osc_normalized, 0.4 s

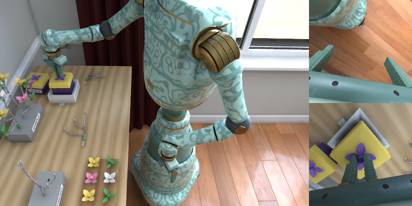R 473 -397 927, 0 1 -100, -58 82 1, 14. L 157 220 692, -1 0 -100, 0 100 0, 110. Base. Camera 536 736 1752, -35 -62 -70, -89 45 4

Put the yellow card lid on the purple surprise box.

[-0.007, -0.019, -0.177, 0.000, 0.000, 0.000, 0.79, 0.000, 0.000, 0.000, 0.000, 0.000, 0.000, -1.00, 0.000, 0.000, 0.000]
